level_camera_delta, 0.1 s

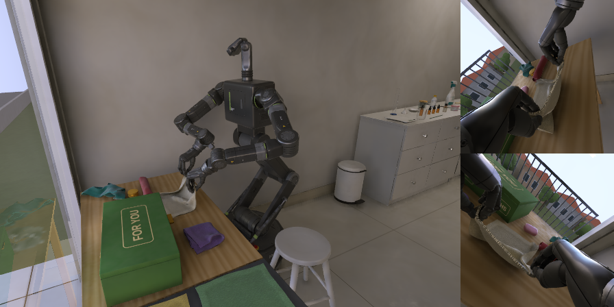R -239 607 1327, -13 99 -8, -84 -15 -52, 0, tips 16 50 121, 22 55 126, 3 56 126, -13 49 122, -27 51 109. L -171 609 1156, -13 99 6, 91 15 -38, 0, tips 14 -45 121, 18 -56 126, 3 -54 123, -12 -49 122, -27 -51 109. Base. Camera 1419, -1 35 94, 100 1 0

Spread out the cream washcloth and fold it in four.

R501502501500500499500t503518490i498483493m501490495r500500500l500501500 L501501500500500500500t504478489i502518493m501504498l500500500 B500500500
